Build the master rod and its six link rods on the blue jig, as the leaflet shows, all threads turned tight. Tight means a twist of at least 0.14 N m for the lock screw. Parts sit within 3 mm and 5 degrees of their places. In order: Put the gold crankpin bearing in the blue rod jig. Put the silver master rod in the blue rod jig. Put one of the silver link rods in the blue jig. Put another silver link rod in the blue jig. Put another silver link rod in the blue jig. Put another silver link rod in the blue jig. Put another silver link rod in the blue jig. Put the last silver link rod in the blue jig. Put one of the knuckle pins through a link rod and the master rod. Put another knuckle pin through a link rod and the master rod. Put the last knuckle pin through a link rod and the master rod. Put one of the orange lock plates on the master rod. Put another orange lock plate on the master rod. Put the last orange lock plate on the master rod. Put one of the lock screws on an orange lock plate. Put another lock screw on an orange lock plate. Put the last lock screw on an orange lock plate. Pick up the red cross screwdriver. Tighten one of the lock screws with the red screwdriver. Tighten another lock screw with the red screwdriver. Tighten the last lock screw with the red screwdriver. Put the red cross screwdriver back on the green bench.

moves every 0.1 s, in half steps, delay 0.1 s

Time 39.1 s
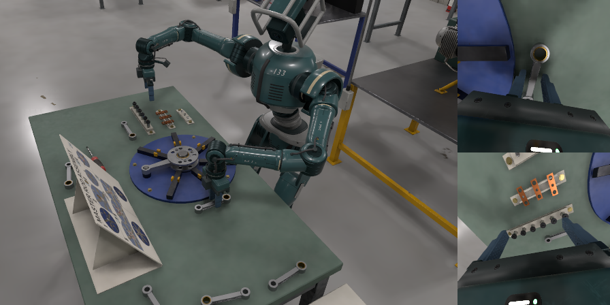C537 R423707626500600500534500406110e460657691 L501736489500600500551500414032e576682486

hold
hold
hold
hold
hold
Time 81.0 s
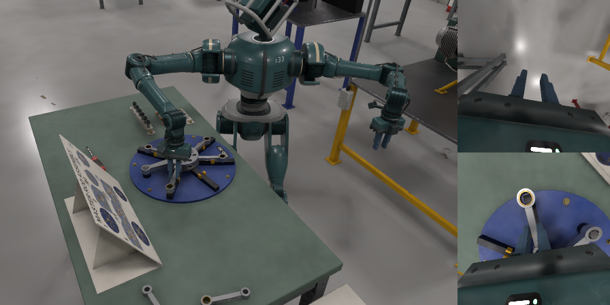C537 R464725508498598482401500514014e424653578 L654707540500600500595500532028e676665611

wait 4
R499500502500502503500
R497504500502502514500
R499508502503500520500
R500508503
R500510503500500503500
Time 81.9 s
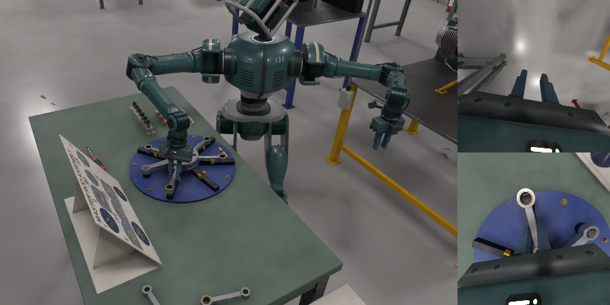C537 R464726508489598483401492514014e426652576 L654707540500600500595500532028e676665611

R499510502
R500508503
R502504504
R501502506
R501498508
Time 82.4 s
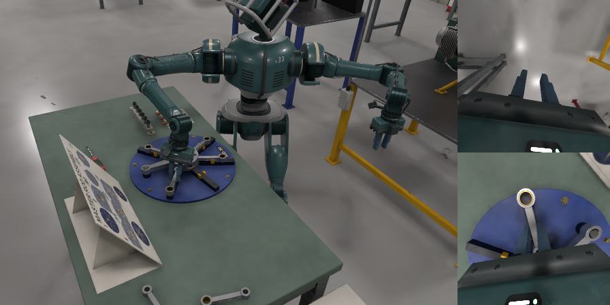C537 R464729509488598483401490514014e427653575 L654707540500600500595500532028e676665611

R502498511
R502498511
R502498511
R502500514
R503500517
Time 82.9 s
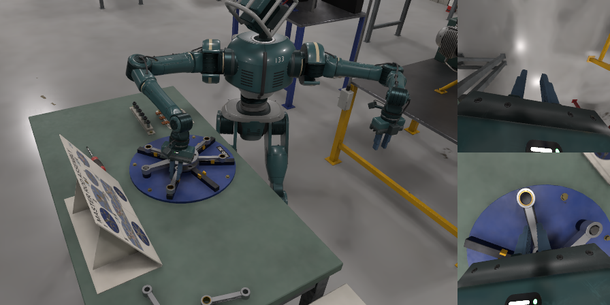C537 R464729511488598482401491514014e425653577 L654707540500600500595500532028e676665611

R501500518
R503500517
R502500514
R502500514
R501500516
